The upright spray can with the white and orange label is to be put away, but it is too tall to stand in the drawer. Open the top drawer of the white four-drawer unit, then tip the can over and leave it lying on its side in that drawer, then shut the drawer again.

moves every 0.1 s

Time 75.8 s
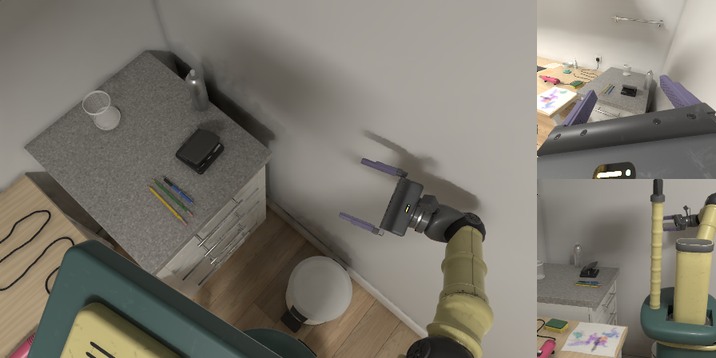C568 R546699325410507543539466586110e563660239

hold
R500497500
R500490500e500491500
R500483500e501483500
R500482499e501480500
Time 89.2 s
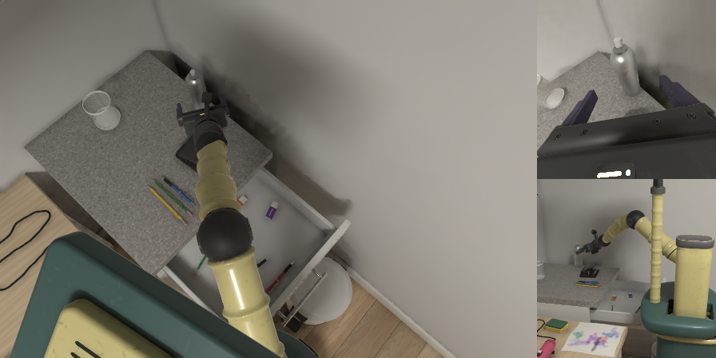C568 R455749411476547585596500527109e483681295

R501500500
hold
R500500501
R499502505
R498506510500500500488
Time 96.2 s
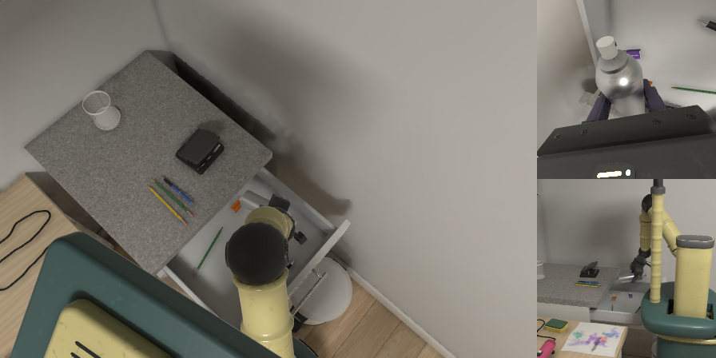C568 R504785340490588547458539418051e499662283

R489525487492508514500e543514516
R489525488492508515500e545518516
R487525489491508515500e544522515
R487525490491508514500e544525514
R489526490492507512500e537528514
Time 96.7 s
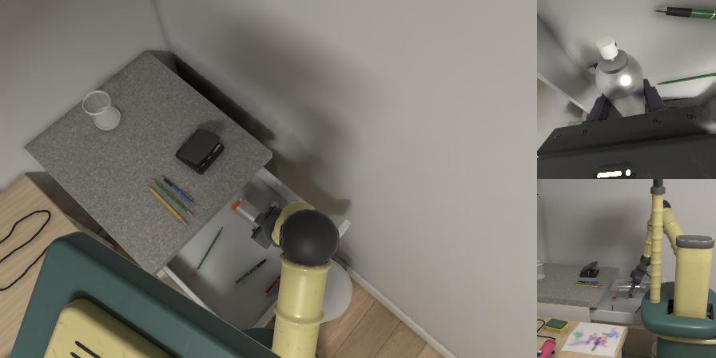C568 R498798334475590537440515422051e522672292

R491526492494506510500
R493524495496503507500
R497521497498502503500
R499515498
R499509499500500500500
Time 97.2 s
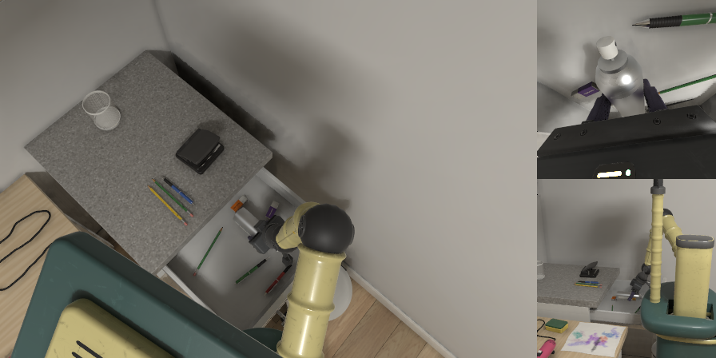C568 R494811331466588532432500426051e528684298

R500504500
hold
hold
R500499499
hold
R500501500
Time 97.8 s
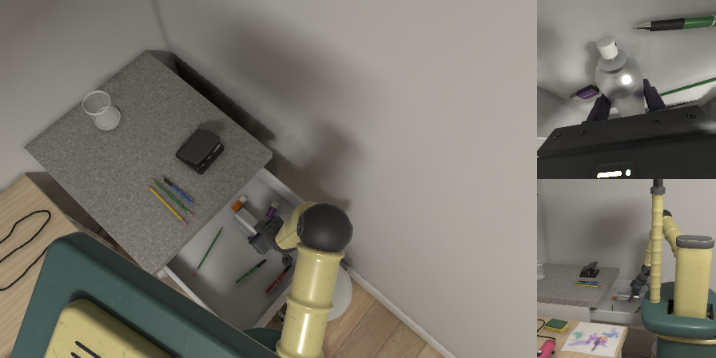C568 R494813331466589531433500426051e528685299

R500504500
R500505500
R500505500
R500505499
R500505499
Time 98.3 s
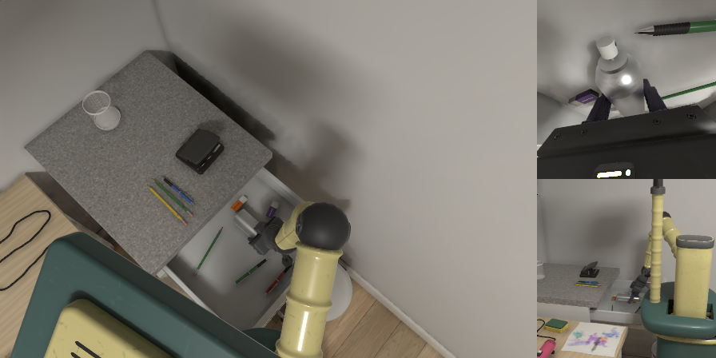C568 R494816331466589531433500426051e528688300

R500505500
R500499500
hold
R500499500
hold
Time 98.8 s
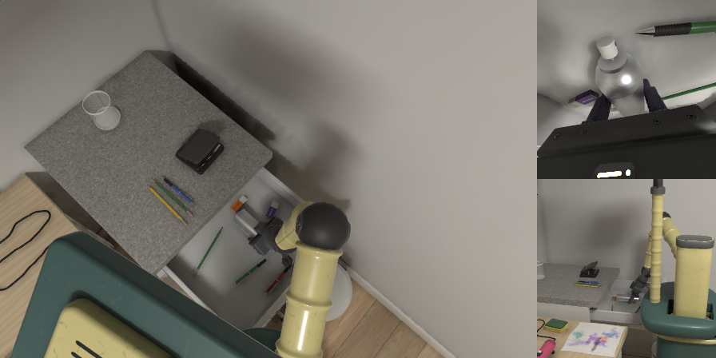C568 R494816331466588531433500426051e528688300

hold
hold
R500499500500500500517
hold
hold
hold
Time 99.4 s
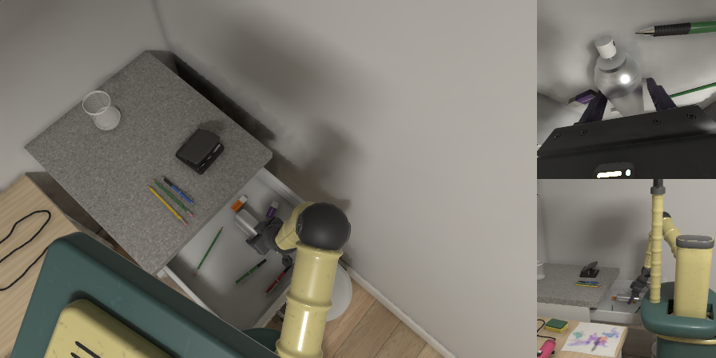C568 R494816331466588531433500426068e528688300

R500497500
R500492500
R502484498
R505474495501500501500
R510466490502500502500
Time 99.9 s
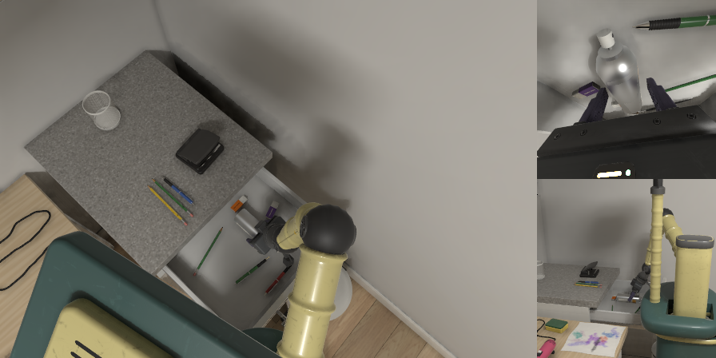C568 R495809331465588532433500426068e530682296

R517464483502500503500e533472471
R525465477503499503500e544475465
R531468473504499504500e548478460
R533472470504500505500
R533477470504500506500
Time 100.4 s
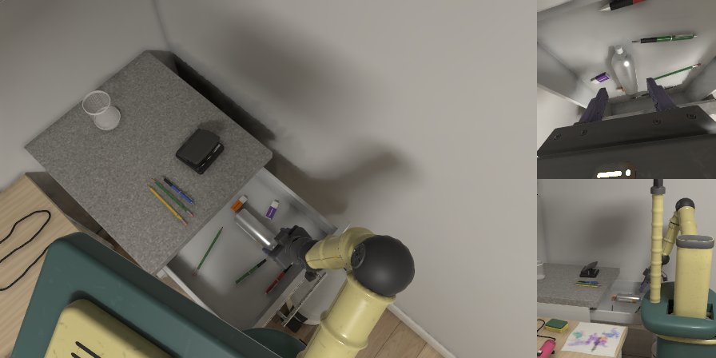C568 R509791318460584537433501426068e552668277

R532480471505499506500
R531485472505499505500
R528488474504500505500
R523492479503500504500
R517496485503500503500
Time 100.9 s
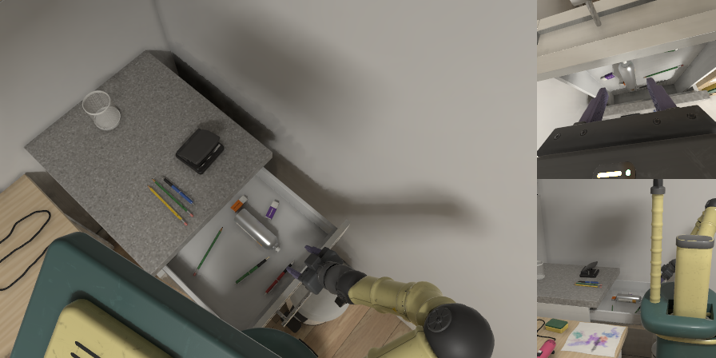C568 R525783303453577543433501426068e577669249

R512500489502500503500
R510502490501500503500e524517472
R511501490502500503500e523518470
R511502491502501502500e535536456
R512504490502501503500e544559438
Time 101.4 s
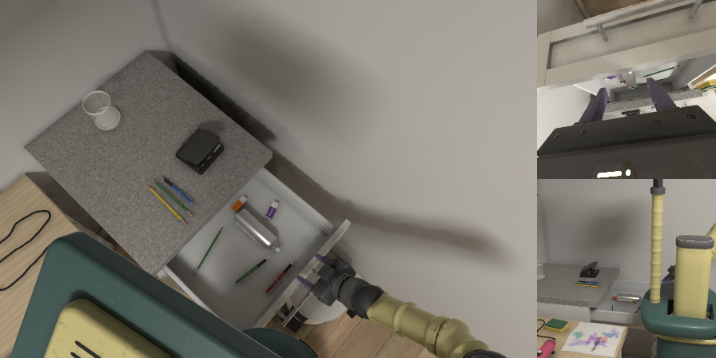C568 R531784298450573546433501426068e592681231

R516513485504500505500e540574433
R517525484506500506500e529578439
R510534490506500506500e517570461
R504535496504500505500e509557480
R500527500502500503500e504539493
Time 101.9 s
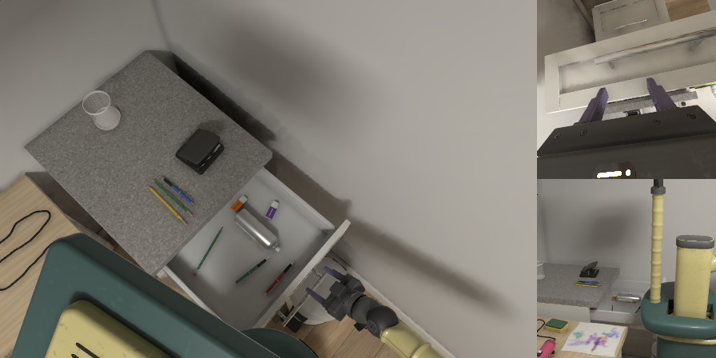C568 R537797292443563552433500426068e605719205

R499516500501500502500e502519498
R500508500e501507500
R500502500e500500502
Re500497502
hold
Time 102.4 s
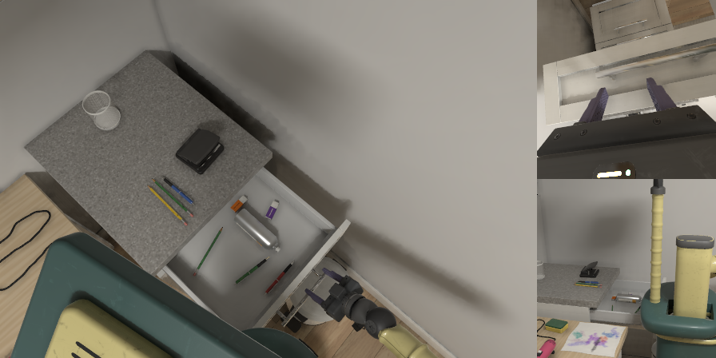C568 R537802292441561553433500426068e606724205

R499499501
R495499505
R491499508
R490500508
R492500507
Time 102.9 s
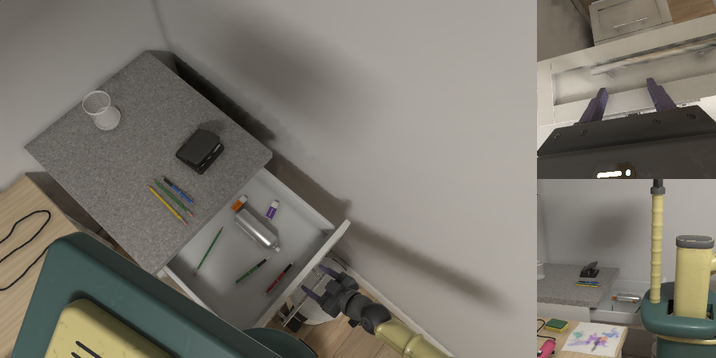C568 R534801295442562553433500426068e606717215

R494500506
R493500506
R488500510
R483500515
R477499521
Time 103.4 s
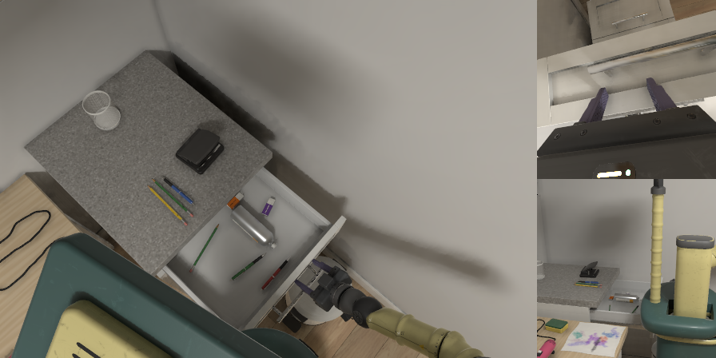C568 R529801299442561553433500426068e602707234

R472499525
R465499531
R460499535
R458499538
R457499538
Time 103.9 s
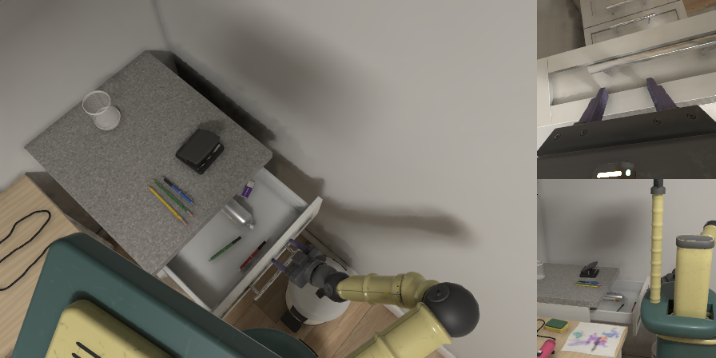C568 R511801316442562553433500426068e585700267

R457499538
R457499538
R457499538
R458499538
R460499535
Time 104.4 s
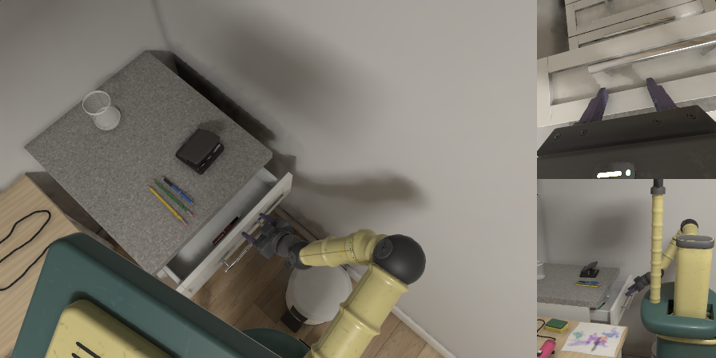C568 R489801336442562553433500426068e564700289

R464499532
R469499527
R473499523
R478499519
R483500515
